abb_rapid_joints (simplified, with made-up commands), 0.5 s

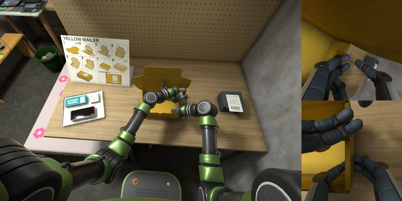R joints 1 -5 105 47 -83 78, 512 -135 33, 40 11 -91, 9 -99 -8, 5, tips 0 -12 144, 12 10 145, -12 9 145. L joints -25 9 84 79 -35 101, 585 -144 92, 37 -62 -70, 36 -60 72, 10, tips 0 16 146, 12 -12 146, -12 -10 147. Torso joints 639. Base. Camera 96 4 829, 52 4 -86, 7 -100 0
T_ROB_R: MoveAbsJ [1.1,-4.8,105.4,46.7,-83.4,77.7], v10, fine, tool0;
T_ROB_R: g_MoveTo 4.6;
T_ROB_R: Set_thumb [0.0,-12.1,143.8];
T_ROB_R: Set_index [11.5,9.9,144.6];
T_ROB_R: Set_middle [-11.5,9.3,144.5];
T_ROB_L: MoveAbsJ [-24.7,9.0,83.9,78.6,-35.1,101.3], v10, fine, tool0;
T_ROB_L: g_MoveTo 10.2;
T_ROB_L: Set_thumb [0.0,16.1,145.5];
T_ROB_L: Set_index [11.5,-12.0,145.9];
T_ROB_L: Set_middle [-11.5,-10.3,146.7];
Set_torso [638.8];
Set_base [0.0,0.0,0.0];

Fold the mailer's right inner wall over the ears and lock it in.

T_ROB_R: MoveAbsJ [1.2,-4.9,105.8,46.9,-83.6,77.8], v10, fine, tool0;
T_ROB_R: g_MoveTo 6.0;
T_ROB_R: Set_thumb [0.0,-12.6,144.8];
T_ROB_R: Set_index [11.5,10.9,145.2];
T_ROB_R: Set_middle [-11.5,11.7,145.2];
T_ROB_L: MoveAbsJ [-24.6,8.4,87.1,75.2,-36.2,105.2], v30, fine, tool0;
T_ROB_L: g_MoveTo 42.8;
T_ROB_L: Set_thumb [0.0,15.6,145.7];
T_ROB_L: Set_index [11.5,-37.5,150.2];
T_ROB_L: Set_middle [-11.5,-48.5,149.4];
Set_torso [637.9];
Set_base [0.0,0.1,0.0];
